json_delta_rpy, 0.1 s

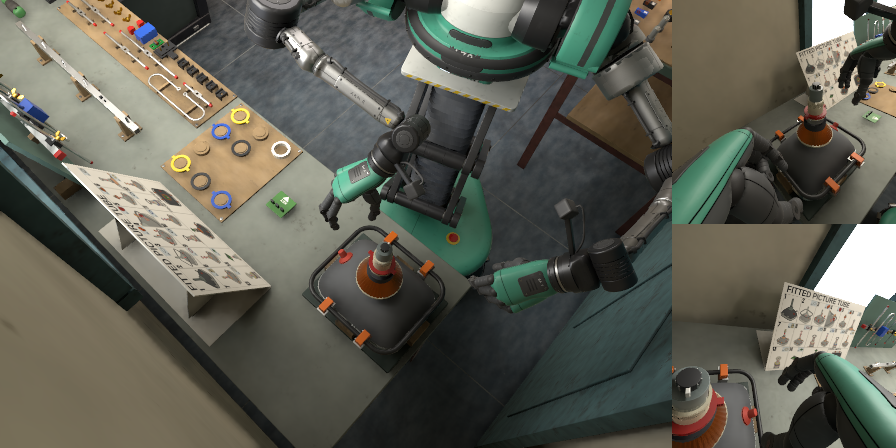R 502 -73 248, 13 10 -99, 57 -82 0, 58, tips 15 10 125, 24 83 126, 6 83 125, -9 40 66, -21 39 60. L 512 197 266, -30 -37 -88, -78 62 1, 21, tips 15 -21 125, 15 -72 125, 6 -43 74, -10 -40 66, -21 -39 60. Base. Camera 932 95 1152, -40 -19 -90, -42 91 0

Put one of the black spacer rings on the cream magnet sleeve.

{"right": {"position": {"x": -4.3, "y": -21.7, "z": -7.6}, "rotation": {"roll": -0.1, "pitch": 0.1, "yaw": 0.7}}}
